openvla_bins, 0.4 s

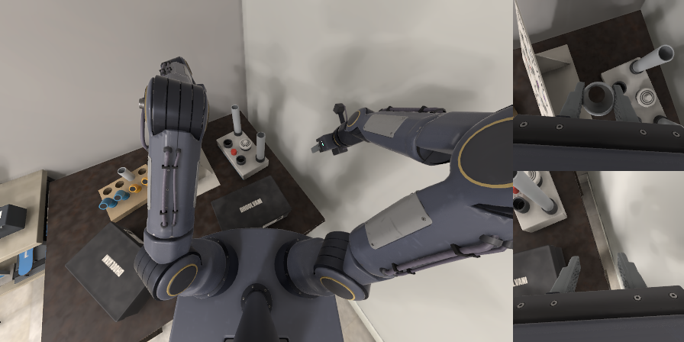R 247 -88 649, -13 12 98, 95 -26 16, 53. L -253 -285 741, -6 6 100, 99 -10 6, 39. Base. Head 0 59. Camera 847, 0 -52 -86

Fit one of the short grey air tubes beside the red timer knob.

128 128 128 128 128 128 122 176 142 183 129 139 147 0 128 128 128 128 128
